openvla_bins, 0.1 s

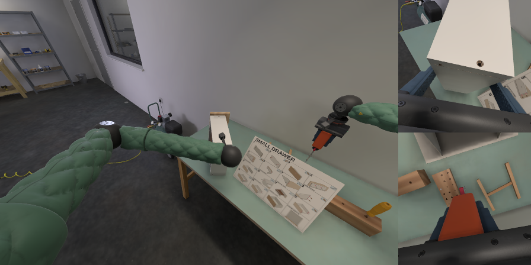R 632 47 728, 1 77 63, -62 -49 61, 42. L 123 104 761, 0 5 100, 100 -1 0, 100. Base. Camera 802, 0 -78 -62

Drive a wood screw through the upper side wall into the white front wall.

118 112 128 129 131 131 74 128 128 128 128 128 128 208 128 128 128
